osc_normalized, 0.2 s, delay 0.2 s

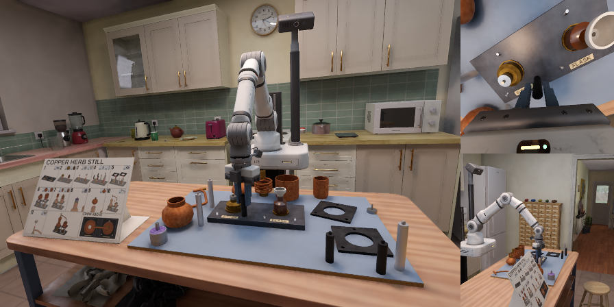R 655 5 88, 0 0 -100, 38 92 0, 25. Base. Camera 1360 196 402, -93 -30 -20, -29 95 -7

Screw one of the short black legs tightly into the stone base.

[-0.002, 0.002, 0.001, -0.003, -0.005, 0.717, 0.54, 0.000, 0.000, 0.000]
